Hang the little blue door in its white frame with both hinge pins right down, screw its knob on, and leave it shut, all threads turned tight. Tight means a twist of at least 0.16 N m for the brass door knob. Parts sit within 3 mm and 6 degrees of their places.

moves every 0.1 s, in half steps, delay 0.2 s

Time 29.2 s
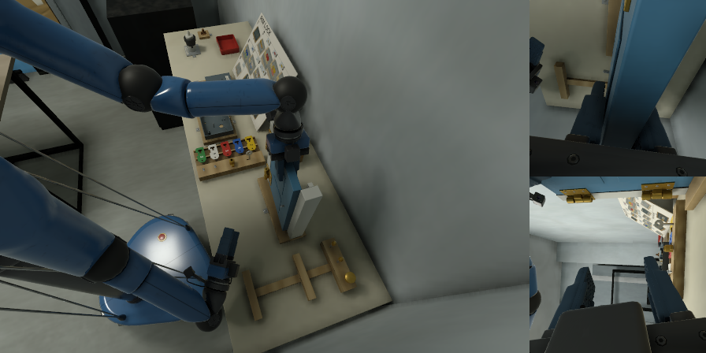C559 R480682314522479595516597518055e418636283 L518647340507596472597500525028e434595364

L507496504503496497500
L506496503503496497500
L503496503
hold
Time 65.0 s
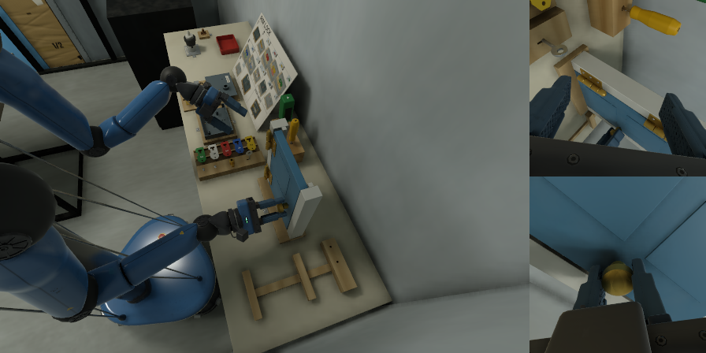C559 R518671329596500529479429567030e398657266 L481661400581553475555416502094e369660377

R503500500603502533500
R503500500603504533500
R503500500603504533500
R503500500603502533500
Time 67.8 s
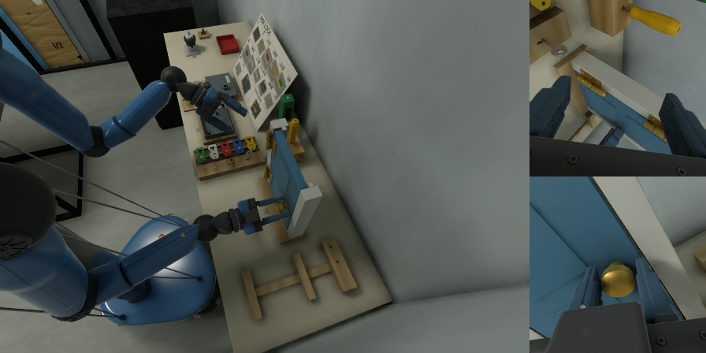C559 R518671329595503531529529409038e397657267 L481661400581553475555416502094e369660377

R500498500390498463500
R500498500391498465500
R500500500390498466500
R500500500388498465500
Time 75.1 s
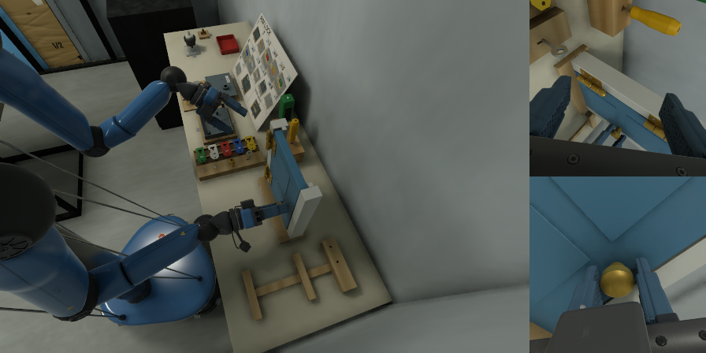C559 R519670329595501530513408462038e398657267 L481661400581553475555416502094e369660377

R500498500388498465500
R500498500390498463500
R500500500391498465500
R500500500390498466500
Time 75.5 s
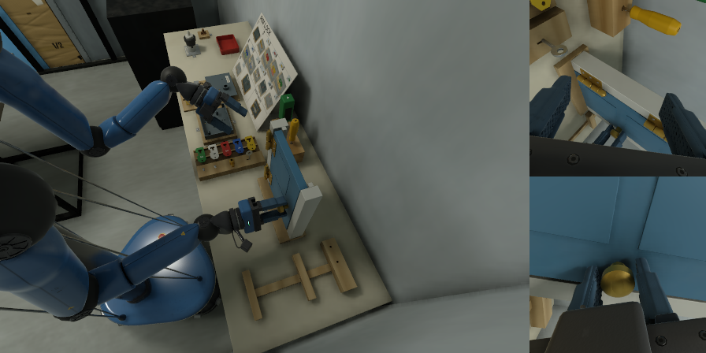C559 R519670329595501530487411545038e398657267 L481661400581553475555416502094e369660377

R500498500390500466500
R499498501388500465500
R500498500388498465500
R500500500390498466500
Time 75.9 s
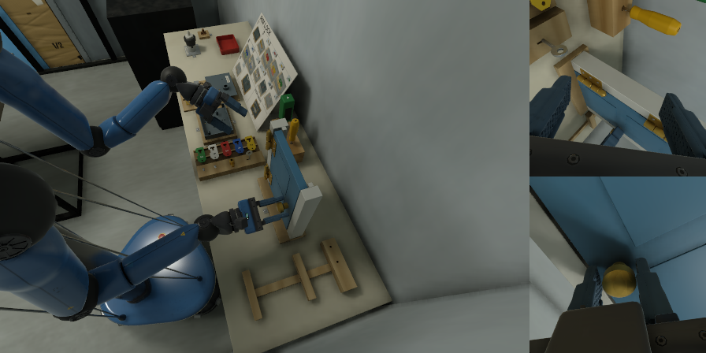C559 R519670329595502530471480594038e398657267 L481661400581553475555416502094e369660377

R499500499391498465500
R500500500390498463500
R500500500388498465500
R500498500398498469461
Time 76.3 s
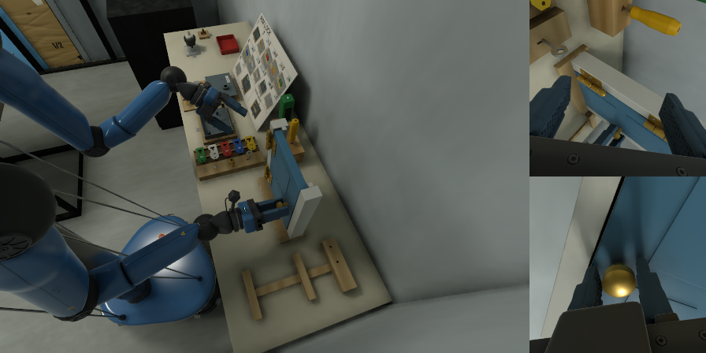C559 R519670329595501530476564573038e398657267 L481661400581553475555416502094e369660377

R500500500437500480500
R500500500
R500498500497500500500
hold
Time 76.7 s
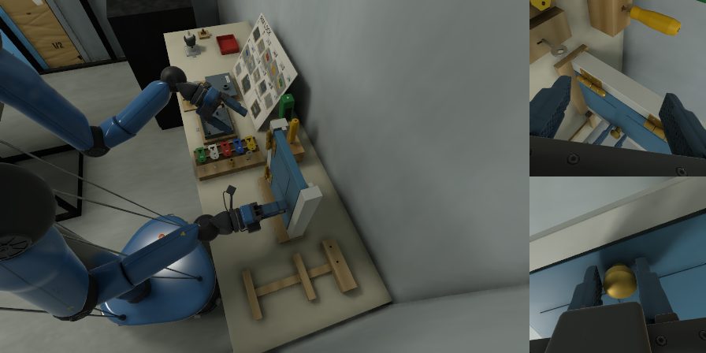C559 R519670329595501530495599513038e398657267 L481661400581553475555416502094e369660377

R500498500
hold
hold
R500498500547500514500
R500498500595502530500
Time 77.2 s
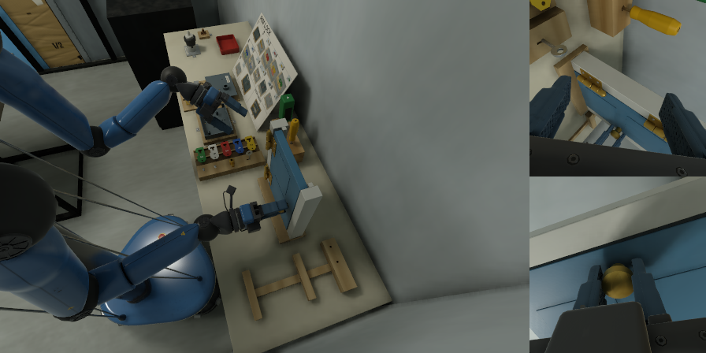C559 R519671329595501530495599512031e398657267 L481661400581553475555416502094e369660377

R500498500609502535500
R500498500610502534500
R499498499610502534500
R500496500610502534500
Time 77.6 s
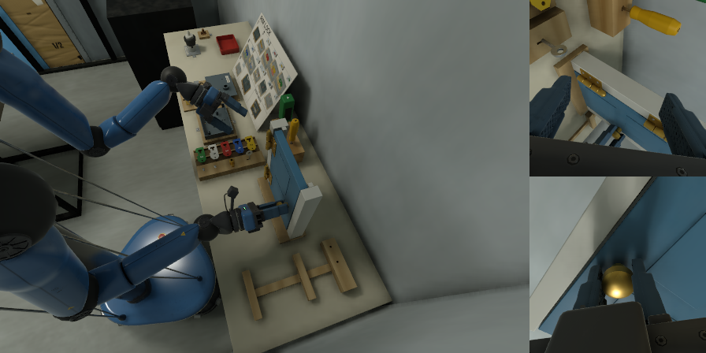C559 R519671329595502530476567570031e398657267 L481661400581553475555416502094e369660377

R501496499610502534500
R501496499610504534500
R501496499612504535500
R501498499612504535500
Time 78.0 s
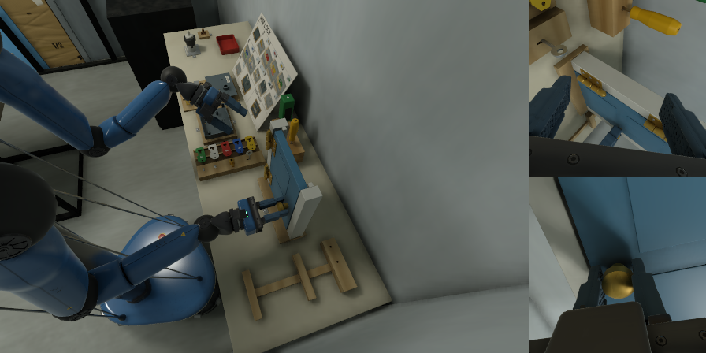C559 R519671329595502531469484594031e397657267 L481661400581553475555416502094e369660377

R501498499610504534500
R500498497612504535500
R500498497610504537500
R501498499610502537500
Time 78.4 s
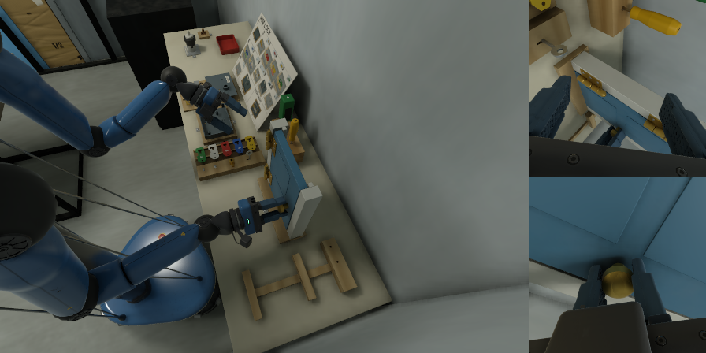C559 R519671329595501531486413547031e398657267 L481661400581553475555416502094e369660377

R500500500612502535500
R499500499612502535500
R500500500609502535500
R501498499609502535500
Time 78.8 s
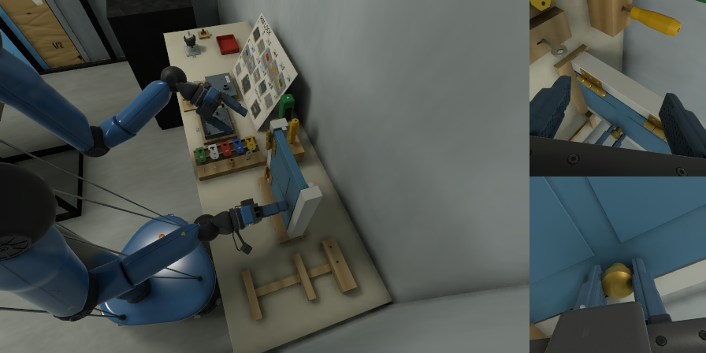C559 R519670329595501531513407465031e398657267 L481661400581553475555416502094e369660377

R501498499612502535500
R501498499610504534500
R500498497610504534500
R501498499610504534500
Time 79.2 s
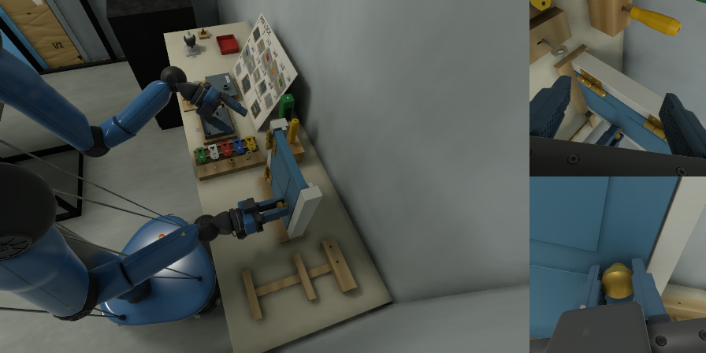C559 R519671329595502531530471409031e398657267 L481661400581553475555416502094e369660377

R501498499612504535500
R501498499612502535500
R501498499610502534500
R501498499603504533510
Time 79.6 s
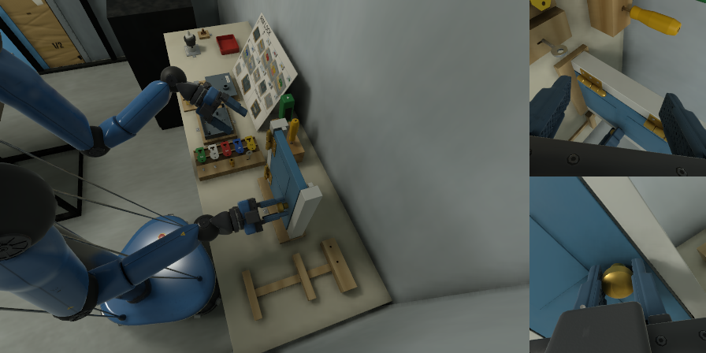C559 R519670329595501531525557421031e398657267 L481661400581553475555416502094e369660377

R500498500565502522508
hold
hold
hold
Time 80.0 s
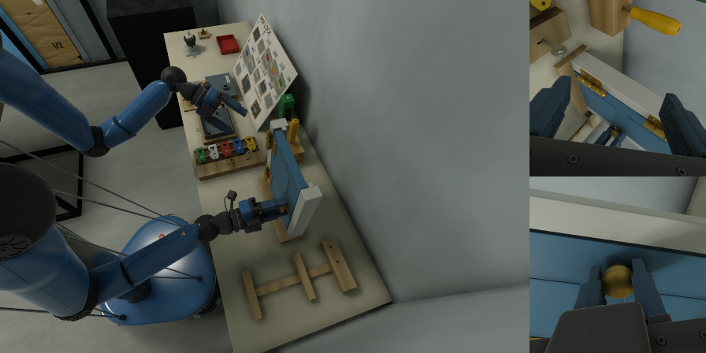C559 R519670329595501531509594468031e398657267 L481661400581553475555416502094e369660377

hold
R500502500493500499500
R500502500453500486500
R499500499410500471500
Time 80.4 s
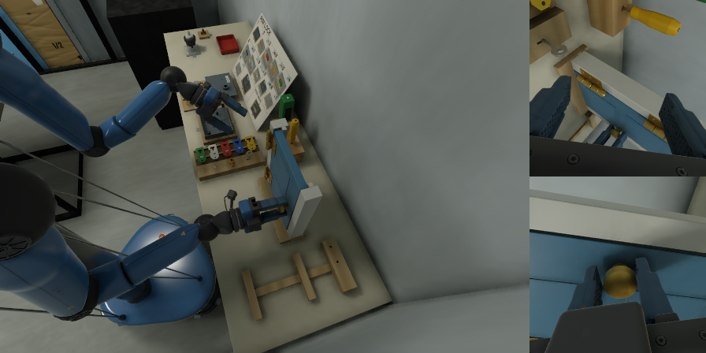C559 R519670329595501531509594467039e398657267 L481661400581553475555416502094e369660377

R499500499393498466500
R500500500391498465500
R500500500391498465500
R500500500390500466500
